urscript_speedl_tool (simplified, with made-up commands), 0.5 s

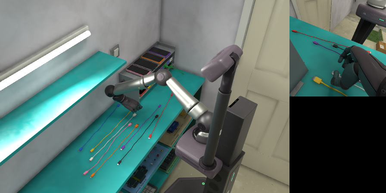R -49 1300 1437, 19 90 40, 90 0 -43, 14, tips 18 27 106, 18 67 108, 6 43 75, -10 40 66, -22 39 60. Base. Camera 2165, 1 64 77, 100 -1 0

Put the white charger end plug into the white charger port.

speedl(in_tool([-0.051, -0.010, 0.012, -0.06, 0.00, 0.14]), a=5)
rq_move(219)
set_thumb([0.000, 0.000, 0.000])
set_index([0.000, 0.000, 0.000])
set_middle([0.000, 0.000, 0.000])
set_ring([0.000, 0.000, 0.000])
set_little([0.000, 0.000, 0.000])
set_base([0.000, 0.000, 0.000])
